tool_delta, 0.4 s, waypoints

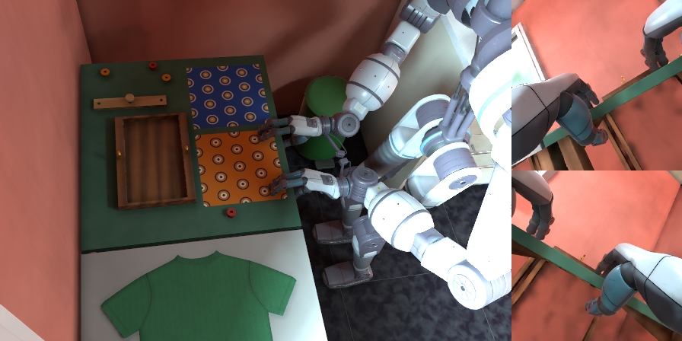R 191 1369 903, -81 57 -13, -56 -82 -9, 65, tips 21 16 153, 30 101 155, 6 101 154. L 223 1366 719, -81 58 -13, 57 82 10, 65, tips 21 -15 153, 30 -101 155, 6 -101 154. Base. Camera 1349, 9 86 50, 99 -11 0

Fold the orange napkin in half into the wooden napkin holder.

R500498501501500500499t500500500i500499499m500500500 L499503502500500500501t500501500i500500500m500500500 B500500500
